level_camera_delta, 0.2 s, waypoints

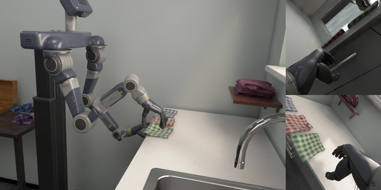R 69 440 1121, 0 100 0, 98 0 19, 65, tips 15 7 124, 21 87 126, 4 86 125, -12 87 122, -28 89 109. L 91 636 1461, 90 34 -25, -33 94 9, 40, tips 15 -19 124, 21 -74 125, 4 -74 125, -13 -75 122, -27 -77 109. Base. Camera 1442, 1 25 97, 100 -5 0

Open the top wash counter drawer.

R500500500500500500501i500500500m500500500r500500500l500500500 L514501496500500500501t500500500i500500500m500501500r500500500 B500500500
